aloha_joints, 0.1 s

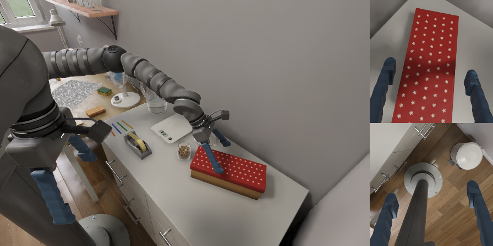R joints 109 54 -76 127 -112 134 -145, 355 -217 315, 0 0 -100, -11 -99 0, 124. L joints 95 7 -109 61 -106 48 15, 763 -56 127, 51 -33 -79, -54 -84 1, 124. Camera 524 -462 657, 16 75 -64, 98 -19 2
[1.651, 0.130, -1.902, 1.058, -1.847, 0.840, 0.259, 1.00, 1.897, 0.949, -1.322, 2.222, -1.960, 2.340, -2.536, 1.00]

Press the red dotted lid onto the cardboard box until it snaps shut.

[1.765, 0.243, -1.917, 1.300, -1.902, 0.888, 0.384, 1.00, 1.897, 0.950, -1.322, 2.222, -1.960, 2.340, -2.536, 1.00]
